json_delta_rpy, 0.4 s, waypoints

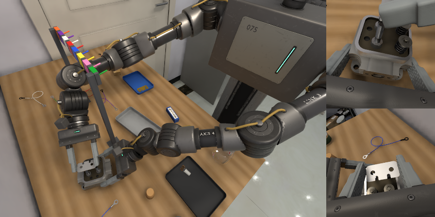R 754 -208 107, 42 75 -51, 87 -49 0, 54. L 719 -192 29, 73 -41 -54, -49 -87 0, 94. Base. Camera 753 79 622, -51 -40 -76, -67 74 6

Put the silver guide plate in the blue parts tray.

{"right": {"position": {"x": -67.5, "y": -126.6, "z": -26.4}, "rotation": {"roll": 1.3, "pitch": -1.2, "yaw": -24.4}, "grip": 0.41}, "left": {"position": {"x": 0.3, "y": -0.2, "z": -0.3}, "rotation": {"roll": 0.0, "pitch": 0.0, "yaw": 0.1}, "grip": 0.75}, "base": {"forward": 0.2, "left": 0.0, "turn_left": 0.0}}
